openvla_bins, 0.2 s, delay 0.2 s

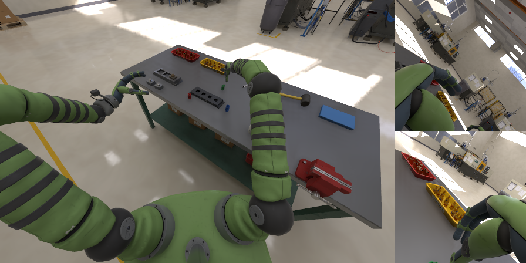R 225 -416 1003, 0 29 96, -1 -96 29, 44, tips 15 12 146, 23 71 144, 6 70 143. L -252 -230 626, 94 -28 18, 33 82 -47, 118, tips 15 27 141, 23 -110 144, 6 -110 144. Camera 702, 0 -59 -81

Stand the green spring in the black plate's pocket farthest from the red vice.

126 130 143 128 127 128 95 128 128 128 128 128 128 128 128 128 128 128 128 128 128 128 255 128 128 128 128 128 128 128 128 128
